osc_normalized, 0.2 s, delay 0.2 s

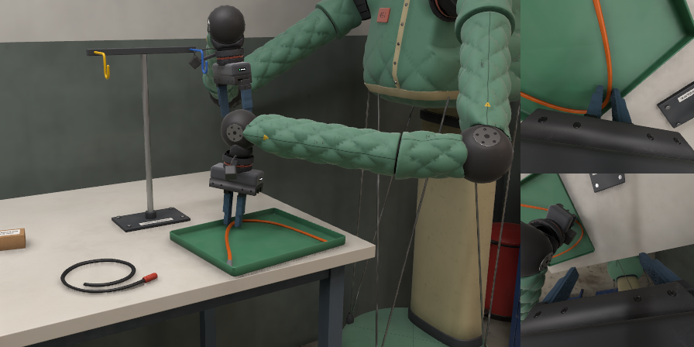R 701 113 1043, -9 5 -99, 5 -100 -5, 110. L 767 237 823, 8 -5 -100, 66 -74 9, 16. Camera 1308 1453 1272, -43 -87 -25, -89 45 0

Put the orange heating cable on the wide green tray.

[0.000, 0.000, 0.000, 0.000, 0.000, 0.000, -1.00, -0.010, 0.083, 0.136, -0.006, 0.013, 0.000, 0.56]
